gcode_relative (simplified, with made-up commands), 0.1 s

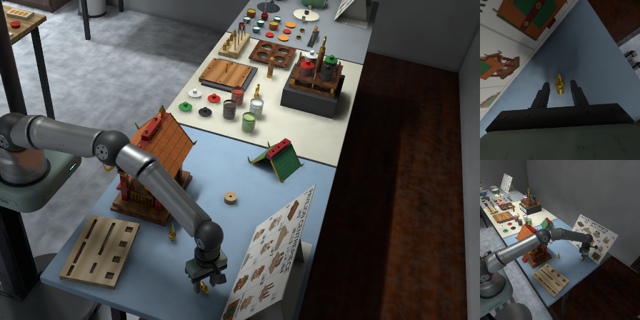R 737 -153 901, 0 0 -100, -64 -76 0, 41. Base. Camera 982 -969 2149, -17 73 -66, 95 31 10

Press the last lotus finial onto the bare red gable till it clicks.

G91 G1 X0.7 Y0.4 Z-5.2
